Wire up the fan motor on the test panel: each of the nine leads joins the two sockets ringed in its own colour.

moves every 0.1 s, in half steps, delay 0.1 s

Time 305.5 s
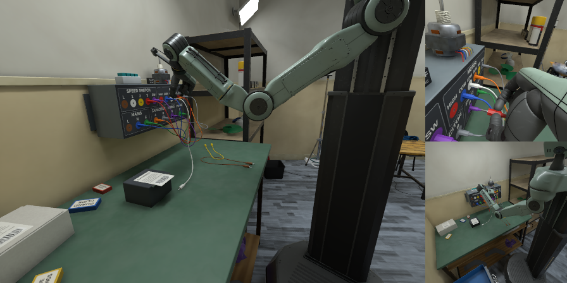C516 R455511475462587531550491586000t522542629i525567631m508554576r487551568e536514419

R468514513
R486506505500500500500
Rt501508496i502492495
Rt500505498i501495497r500501499
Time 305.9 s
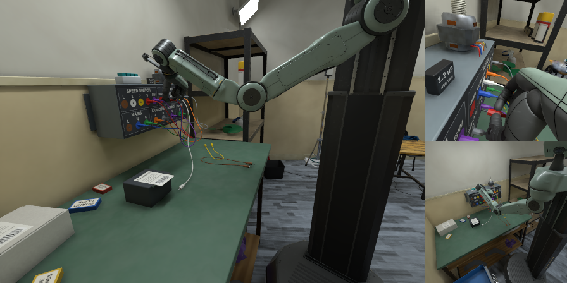C516 R448514478463588529551493586000t522542629i525567631m508554576r487551568e532507421

Rt500504498
hold
hold
R493500502
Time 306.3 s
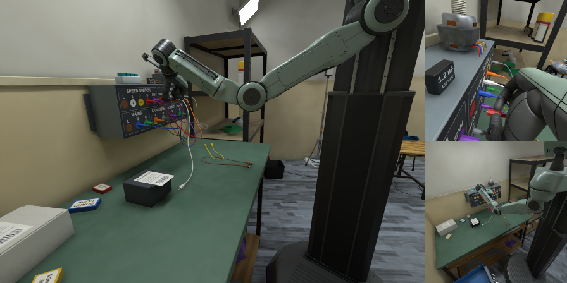C516 R448514478463588529551493586000t522542629i525567630m508554576r487552567e532508421

R484498505499498502500
R484498505
R489498504
R493500502
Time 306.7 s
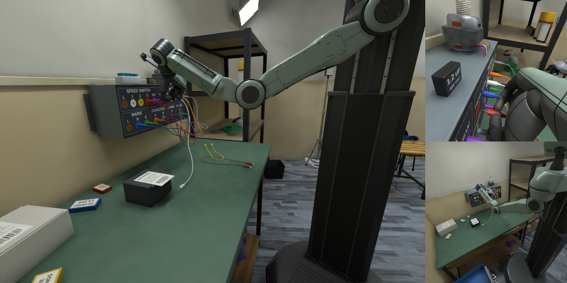C516 R445514479462588529550493586000t522542629i525567630m508554576r487552567e531505422

R494498501
R494498501
hold
R494500501t501506498r500500501
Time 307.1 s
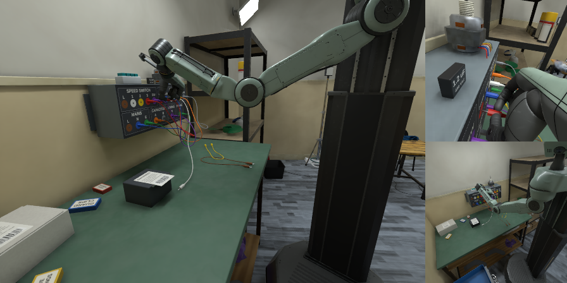C516 R444514479462588528550494586000t522542629i525567630m508554576r487552567e530504422

R494500501t501507497i501494496
Rt502508497i501492496
Rt502508496
Rt502509496i502490495
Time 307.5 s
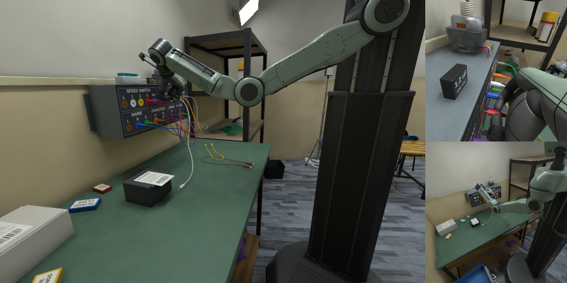C516 R444514479462588528550494587000t521542629i525567630m508554576r487552568e530504422

Rt502510495i502490494
hold
Ri502489494
Rt504517491i504483489m500499501r500499501
Rt505524486i505478484
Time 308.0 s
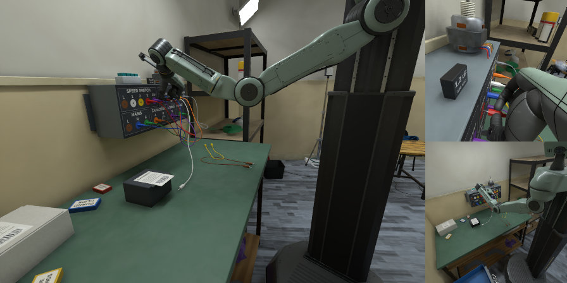C516 R444514479462588528550494587000t521543629i525567631m508554576r487552568e530504422

R494502501i505477484
Rt505525485m500500499r500500499
R492502504i506476483
R488502506
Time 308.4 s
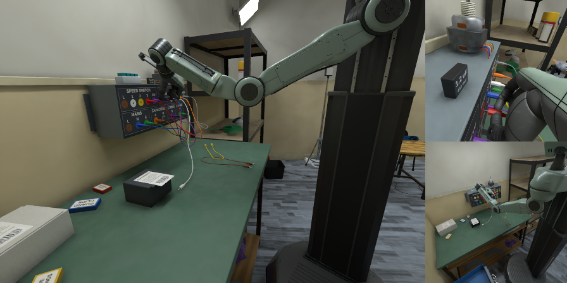C516 R443514479462588528549494587000t522544629i525567631m508554576r487551568e530504422

R486502505
R485502506
R485504506
R484504508
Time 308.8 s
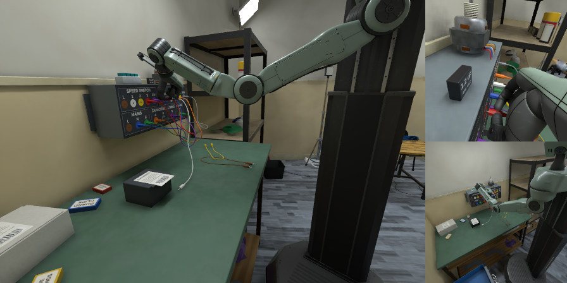C516 R442513480462588528549494587000t520544629i524568631m508554576r487551567e529502422

R481504508
R478504509
R478506509
R478506509501502498500
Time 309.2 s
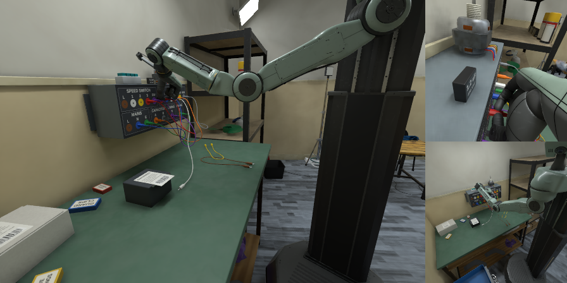C516 R440513480462588528549494587000t519544628i524568632m508554576r487551567e528500423

hold
hold
R488506506
R495506504
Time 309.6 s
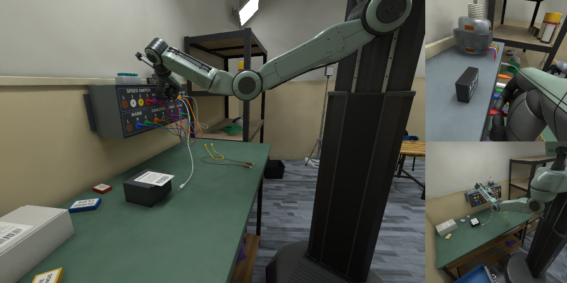C516 R440513481462588528549494587000t518544628i524568632m508554576r487551567e528499423

R500506500
R504506498
hold
R503504500
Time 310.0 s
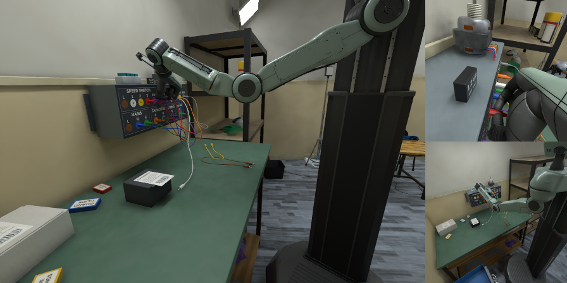C516 R440513480461588528549494587000t520544629i524567632m508554576r487551567e529501423

hold
hold
Rt506524485
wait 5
R500504500t503513493i503487492
R500502500t499500500i500499500
Rt500499500i499500500
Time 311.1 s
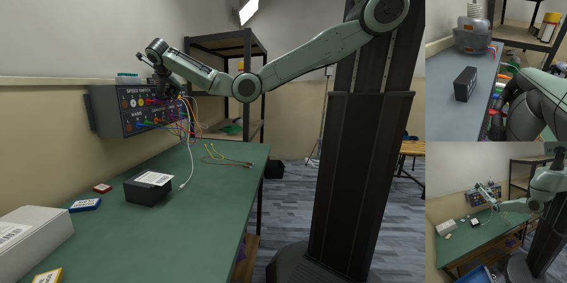C516 R441513480462588528549494587000t520544629i525567632m508554576r487551567e528500423

R501498498i499500500
R519484492i499500500
R539470485t500499500i500501500
R558468494502498501500t500495499i499505499
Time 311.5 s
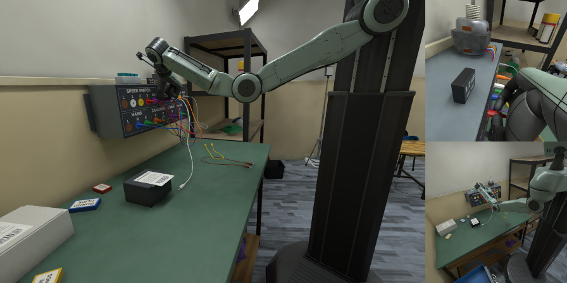C516 R442512480462588528550493586000t520543629i525568632m508554576r487551567e529501422

R568478509502494504500t501493500i499509499m500499506r500498505
R573492526504492505500t502491500i499510499m500499507r500499506
R573514543504492505500t502490502i499510499m500500507r500499506
R572534557502494504500t502491500i499508499m499500507r500499507
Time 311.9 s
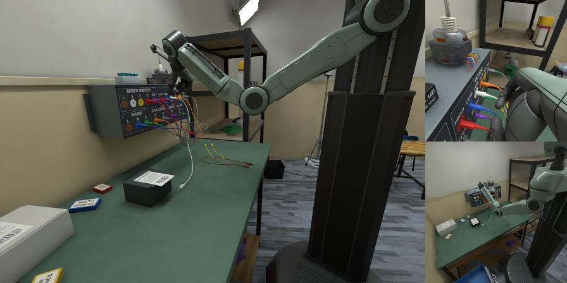C516 R456507481459586528546493588009t520536629i523576631m508552580r487550571e536513423

R568546562502496504500t501495500m499500507r500499506
R563552563502496504500r500499505
R562556560501496506500m500500503
R562558557501498506500
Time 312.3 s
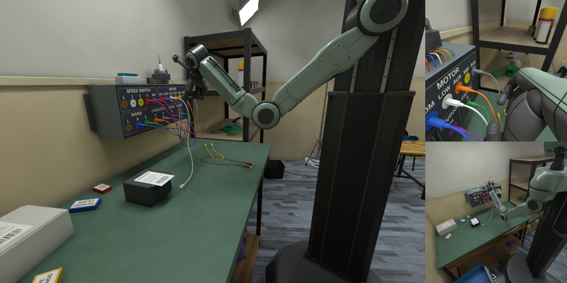C516 R470516494454585527543494590021t522528629i523584630m507552588r487549579e550527429

R560558556499500504500
R560558556499500504500
R558562556
R552564560
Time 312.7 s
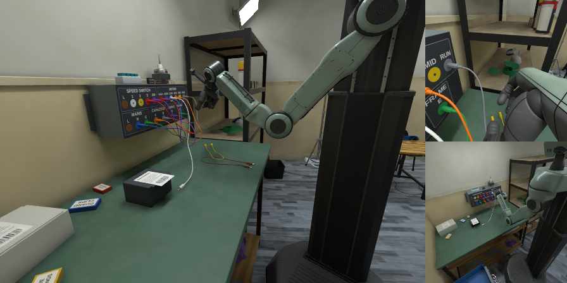C516 R484529507450583526541496591021t522528629i523584630m508552589r487549579e565537433

R546564562499502502500
R539566565497504500500
R529566567498504496500
R524568568498504493500
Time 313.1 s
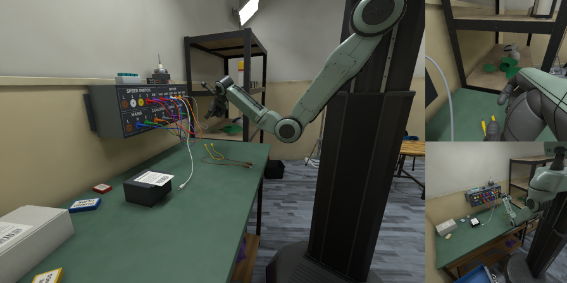C516 R494543521450583526542498591021t522528629i523584630m508552589r487549579e575542436

R518568569495506494500
R515568569493506492500
R516572568494504491500
R518574562496504492500
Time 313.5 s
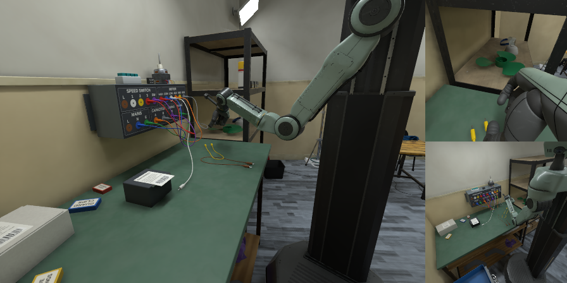C516 R498559536455586524545499589021t522528629i523584630m508552589r487549579e576540442

R520576553496506492500
R519570542496504495500
R515564527497502498500
R509548514498502499500
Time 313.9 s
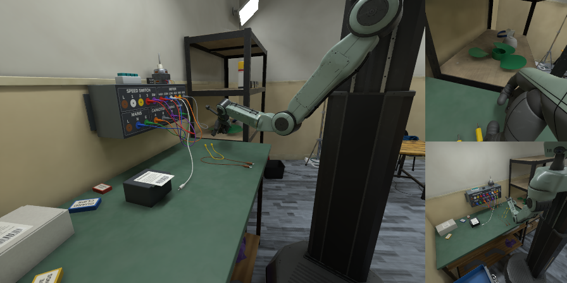C516 R503576548461590521548500588021t522528629i523584630m508552589r487549579e576537448

R504522505
hold
hold
hold
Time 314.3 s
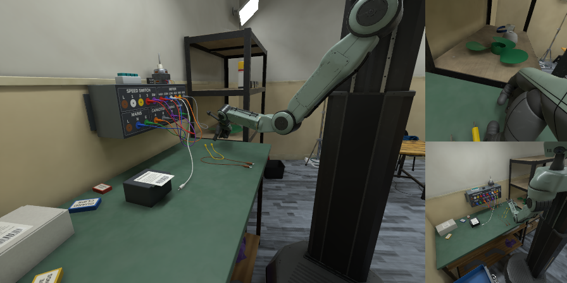C516 R504582550461590521549501587021t522528629i523584630m508552589r487549579e576537449

R481506488501500498500
R463512477501498498500
R455518476
R461524483500498500500
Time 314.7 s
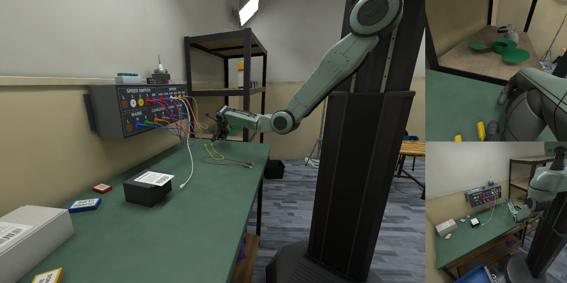C516 R500584548462590521548500588021t522528629i523584630m508552589r487549579e574536448

R474526491
R490528497
R497524500
R500518500
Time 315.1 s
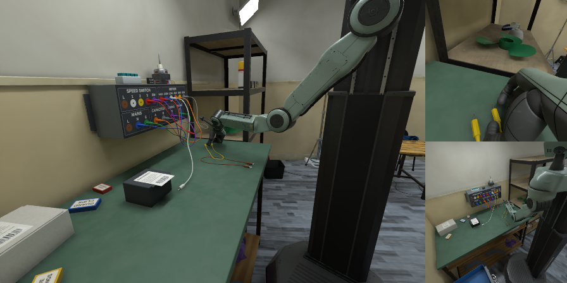C516 R494589545462590521547500588021t522528629i523584630m508552589r487549579e570534449

hold
R503502500
hold
Rt499504500i500497500
